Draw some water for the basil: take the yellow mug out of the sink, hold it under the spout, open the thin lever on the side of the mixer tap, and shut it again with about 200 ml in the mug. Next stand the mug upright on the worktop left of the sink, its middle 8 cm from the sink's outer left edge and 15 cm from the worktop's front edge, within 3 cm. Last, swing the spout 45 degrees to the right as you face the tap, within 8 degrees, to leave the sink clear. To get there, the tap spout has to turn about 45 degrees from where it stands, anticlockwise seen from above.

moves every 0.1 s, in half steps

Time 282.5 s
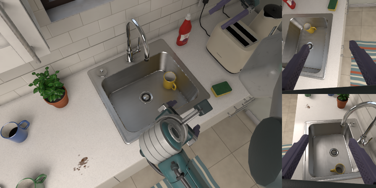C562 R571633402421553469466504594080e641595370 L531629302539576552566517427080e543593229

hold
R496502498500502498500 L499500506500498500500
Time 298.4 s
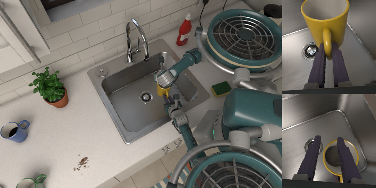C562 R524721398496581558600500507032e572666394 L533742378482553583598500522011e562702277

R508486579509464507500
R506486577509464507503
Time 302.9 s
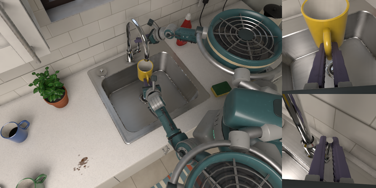C562 R492712450427560533544504590011e581662400 L506715387484553583598500519011e543678288

R508498485517490496500
R510500483517488494500e521478512
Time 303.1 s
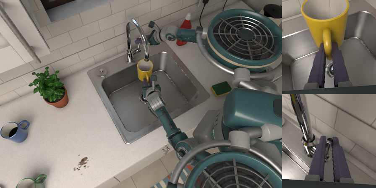C562 R493711449426558534541499591011e584661402 L506714387484553583598500519011e543678288

R508502483517488494500e517482510
R508502483519488494500
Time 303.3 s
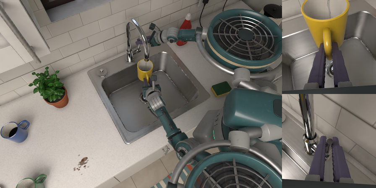C562 R494712447425556534538494592011e585660403 L506714387484553583598500519011e543678288

R510504483519488492500
R510506483519488490500
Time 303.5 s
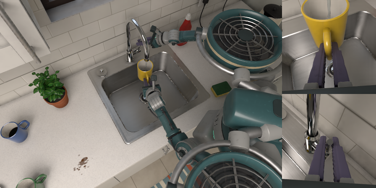C562 R494712446424555535534488593011e587659403 L506714387484553583598500519011e543679288

R510506483521488490500
R510506483523488490500
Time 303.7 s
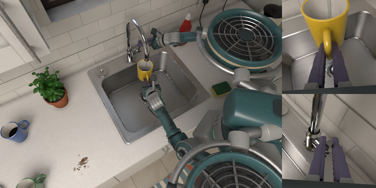C562 R495712444424554535530481594011e589660404 L506714387484553583598500519011e543679288

R508508485525488488500
R507506487523486490500
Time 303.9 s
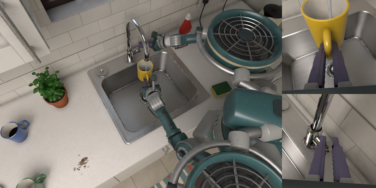C562 R496713443424553536527475593011e591661404 L506714387484553583598500519011e543679288

R505504490517492492500
hold
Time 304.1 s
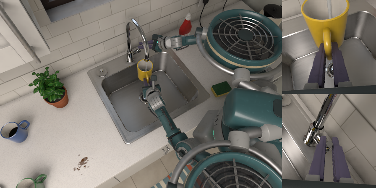C562 R497714442423552537521467592011e592661404 L506714387484553583598500519011e543679288

R500500498504500496500
hold
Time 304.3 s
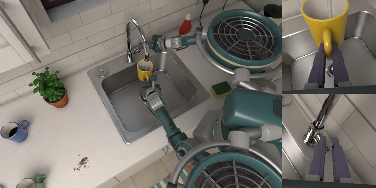C562 R497714442423552537521467592011e592661404 L506714387484553583598500519011e543679288

hold
hold
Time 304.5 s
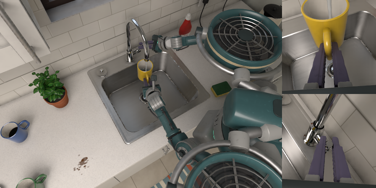C562 R497714442423552537521466592011e592661404 L506714387484553583598500519011e543679288

hold
hold
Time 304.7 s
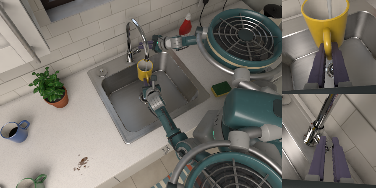C562 R497714442423552537521466592011e592661404 L506714387484553583598500519011e543679288

hold
hold
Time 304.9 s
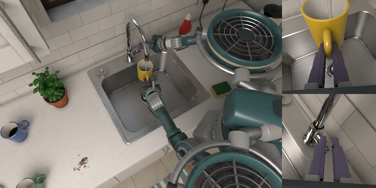C562 R497714442423552537521466592011e592661404 L506714387484553583598500519011e543679288

hold
hold
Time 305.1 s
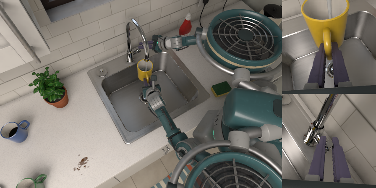C562 R497714442423552537521466592011e592661404 L506714387484553583598500519011e543679288

hold
hold
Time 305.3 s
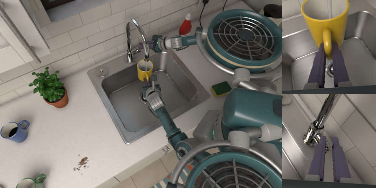C562 R497714442423552537521466592011e592661404 L506714387484553583598500519011e543679288

hold
hold
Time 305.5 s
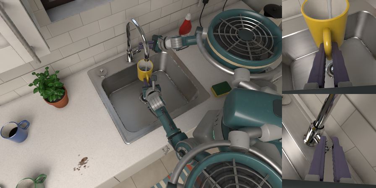C562 R497714442423552537521466592011e592661404 L506714387484553583598500519011e543679288

hold
hold
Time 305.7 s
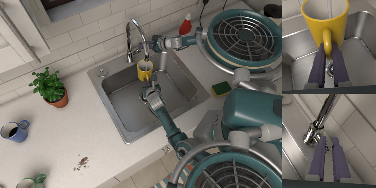C562 R497714442423552537521466592011e592661404 L506714387484553583598500519011e543679288

hold
hold
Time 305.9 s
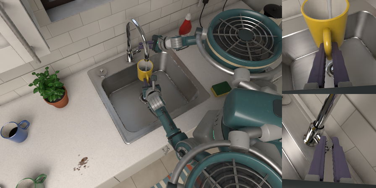C562 R497714442423552537521466592011e592661404 L506715387484553583598500519011e543678288

hold
hold
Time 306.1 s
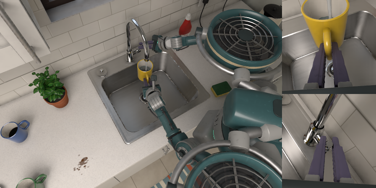C562 R497714442423552537521466592011e592661404 L506715387484553583598500519011e543678288

hold
hold
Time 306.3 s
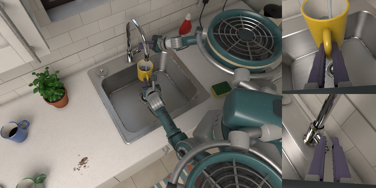C562 R497714442423552537521466592011e592661404 L506715387484553583598500519011e543678288

hold
hold
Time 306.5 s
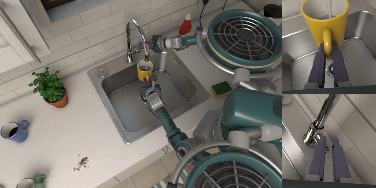C562 R497714442423552537521466592011e592661404 L506715387484553583598500519011e543678288

hold
hold
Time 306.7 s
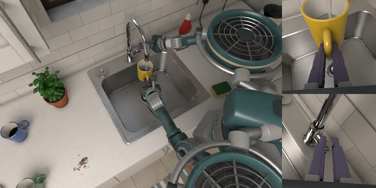C562 R497714442423552537521466592011e592661404 L506715387484553583598500519011e543678288

L498498500
R498500500500500498500
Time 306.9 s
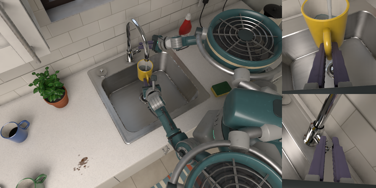C562 R497714442423552537521466592011e592661404 L506715387484553583598500519011e543678288

R496498504492506499500
R493494509484510502500
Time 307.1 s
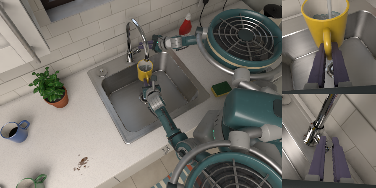C562 R497714442424553537522468592011e592661404 L506715386484553583598500519011e543678288

R491494513477514506500
R490494515477514508500
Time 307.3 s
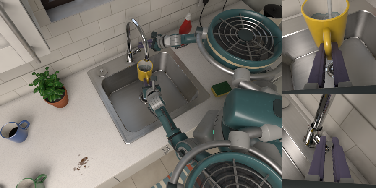C562 R496713443425555536525473593011e590660404 L506715386484553583598500519011e543678288

R490494515479512506500
R488494515481512508500
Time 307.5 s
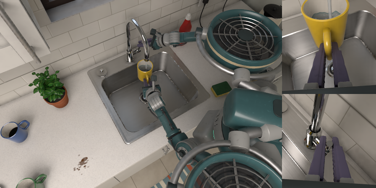C562 R495712444426557536531482593011e588659404 L506715386484553583598500519011e543678288

R488494517481512508500
R488496517481510506500
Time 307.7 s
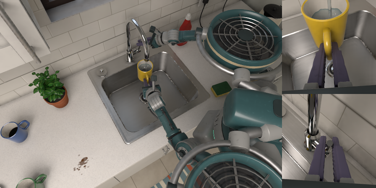C562 R494712446426558535536489593011e586659403 L506715386484553583598500519011e543678288

R490496517483510506500
R490498517485510507500
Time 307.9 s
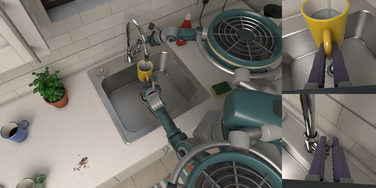C562 R494712447427560534539495592011e584659402 L506715386484553583598500519011e543678288

R488496519485508507500
R488498517485508507500
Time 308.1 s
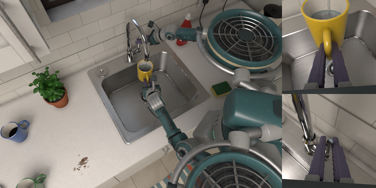C562 R493711449428561533542501591011e581660401 L506715386484553583598500519011e543678288

R493500511491506505500
R495500506496502504500
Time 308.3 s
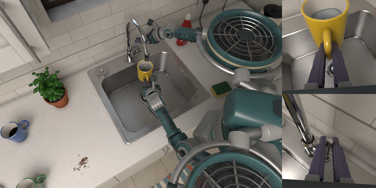C562 R492711450428561532544505590011e579661400 L506715386484553583598500519011e543678288

R498500504498500504500
hold
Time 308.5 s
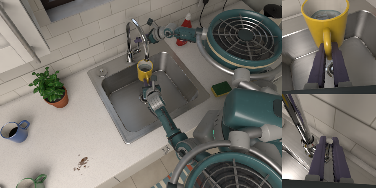C562 R492711450428561532544506590011e578661399 L506715386484553583598500519011e543678288

R498500502
hold
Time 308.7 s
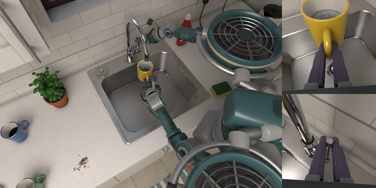C562 R492711450428561532544506590011e578661399 L506715386484553583598500519011e543678288

R498498502500500500500
hold
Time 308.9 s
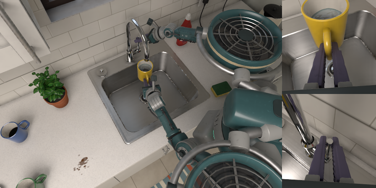C562 R492711450428561532544506590011e578661399 L506715386484553583598500519011e543678288

hold
hold
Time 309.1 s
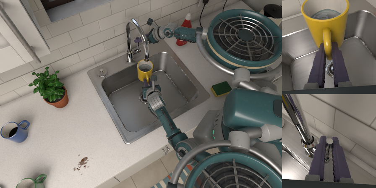C562 R492711450428562532544506590011e578661399 L506715386484553583598500519011e543678288

hold
hold
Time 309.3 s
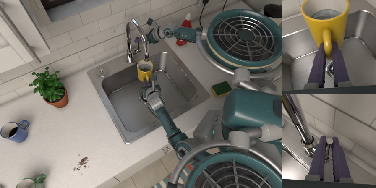C562 R492711450428562532544506590011e578661399 L506715386484553583598500519011e543678288

hold
hold
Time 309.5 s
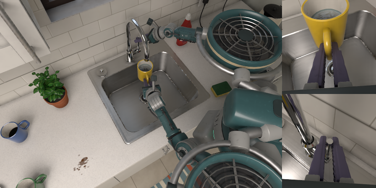C562 R492711450428562532544506590011e578661399 L506715386484553583598500519011e543678288

R498498502500500500529 L498496500
L493498489502498500500
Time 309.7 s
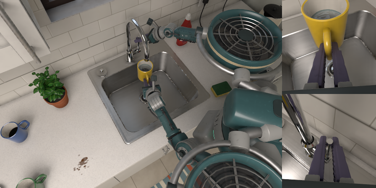C562 R492711450428562532544506590011e578662399 L506715386484553583598500519011e542679288

L483500472502496500500
L471502449502492500500
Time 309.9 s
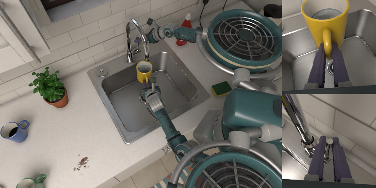C562 R492711450428561532544506590017e578661399 L505715384483553583598500520011e541681285

L465506430502488500500
L458508413502484500500e501554432
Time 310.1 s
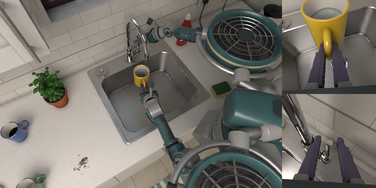C562 R491711450428561532544506590035e578662399 L501716376479553582597500524011e540685278

R504500500 L453508407504484500500e516558439
R515494495502502502500 L447508402502482500500e527554448
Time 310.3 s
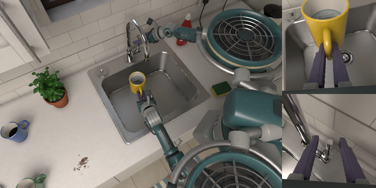C562 R492711450428562532544506589040e578661399 L496717366475553581595499530011e541691271

R529490487502500504500 L448508400502482500500e530546459
R549482473500496502500 L449508405502482500500e532536465
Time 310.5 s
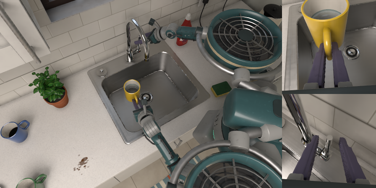C562 R495710449427560533545506589040e584659402 L491718356470553579593499536011e544696266

R560476458498492498504 L453510407502484502500e520526462
R558468439500482496500 L451510405502482502500e511520453
